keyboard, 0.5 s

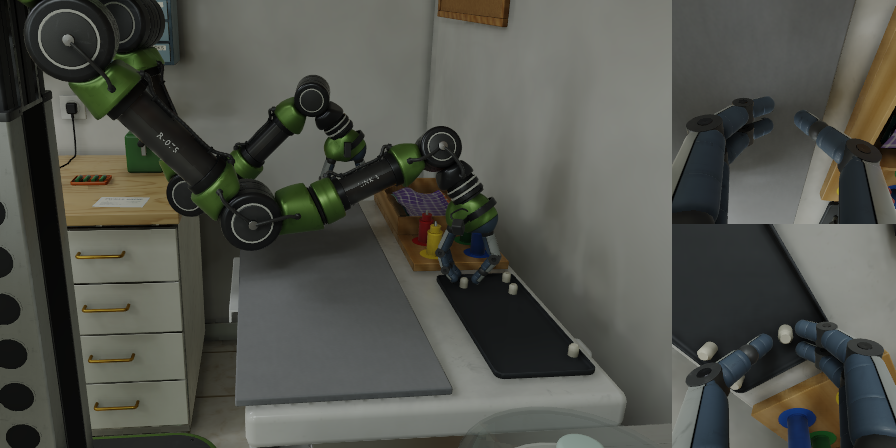R 247 484 1095, 0 100 0, -92 0 40, 21, tips 0 -20 145, 12 19 146, -12 18 147. L 26 433 1380, 0 100 0, 99 0 13, 19, tips 0 18 145, 12 -17 146, -12 -17 146. Base. Camera 513, 1 34 94, 100 -2 0

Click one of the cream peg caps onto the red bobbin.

R> f4 x1 thumb 0 2 -1 index 0 -2 0 middle 0 -3 -1
